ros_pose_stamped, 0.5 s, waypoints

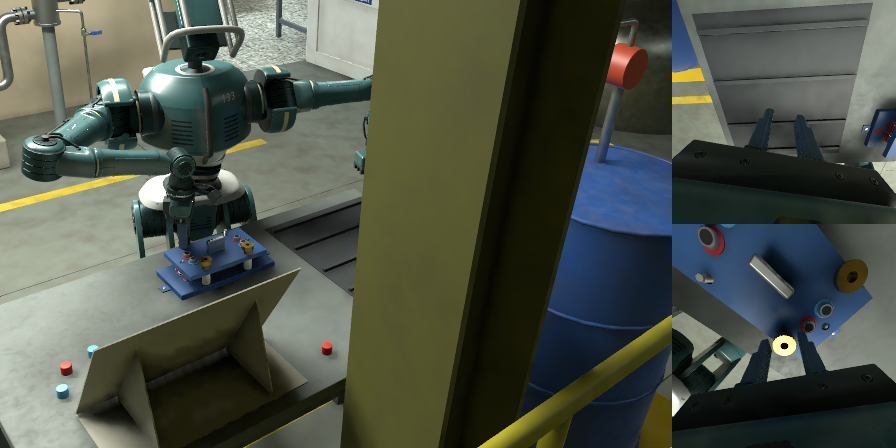R 293 -108 86, 1 0 -100, 94 -35 1, 38. L 358 382 168, -1 0 -100, -1 -100 0, 30. Base. Camera 1831 -435 1041, -78 38 -50, 40 91 6
right_pose: {position: {x: 0.2935, y: -0.1082, z: 0.0855}, orientation: {x: 0.823, y: 0.568, z: 0.005, w: 0.002}}
right_gripper: {position: 0.0376}
left_pose: {position: {x: 0.3583, y: 0.3819, z: 0.1684}, orientation: {x: 1.000, y: -0.005, z: -0.003, w: 0.001}}
left_gripper: {position: 0.0301}
base: {forward: 0.0000, left: 0.0000, turn_left: 0.000}

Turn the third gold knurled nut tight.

right_pose: {position: {x: 0.2935, y: -0.1080, z: 0.0857}, orientation: {x: 0.781, y: 0.625, z: 0.002, w: 0.005}}
left_pose: {position: {x: 0.3582, y: 0.3820, z: 0.1685}, orientation: {x: 1.000, y: -0.005, z: -0.003, w: 0.001}}
base: {forward: 0.0001, left: -0.0002, turn_left: 0.000}
